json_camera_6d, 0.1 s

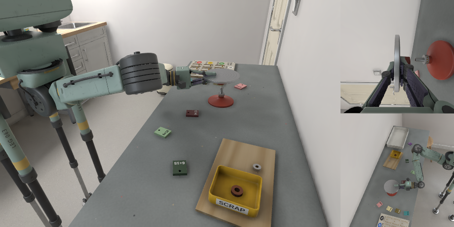R 173 -155 859, 100 -4 -5, 6 85 53, 10. Camera 452, -5 -85 -53
{"arm": {"position": [0.173, -0.155, 0.859], "rotation": [-0.019, 0.530, -0.848, 0.062, 0.847, 0.528], "gripper": 0.010}}

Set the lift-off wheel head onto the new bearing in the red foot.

{"arm": {"position": [0.175, -0.147, 0.857], "rotation": [-0.031, 0.533, -0.845, 0.073, 0.845, 0.530], "gripper": 0.000}}
